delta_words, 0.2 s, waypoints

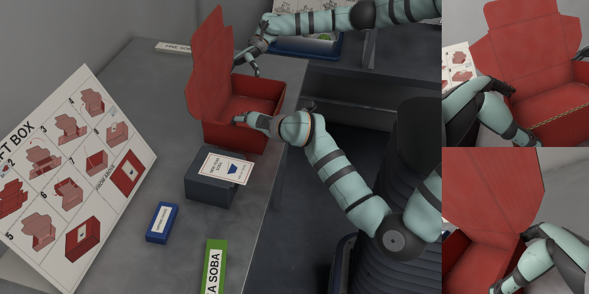R 56 688 1086, 1 40 -92, -94 32 13, 81, tips 13 -9 102, 18 89 104, 3 90 106. L 76 681 841, -11 79 60, 92 31 -23, 81, tips 13 10 103, 18 -88 105, 3 -89 105. Base. Camera 1556, -1 67 75, 100 1 0

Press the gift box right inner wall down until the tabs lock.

R left 4 up 2 near 2 tipleft 1t494504500i500500500m500499499 L left 2 up 4 near 4 tipaway 0t500500500i500499499m497502501 B500500500
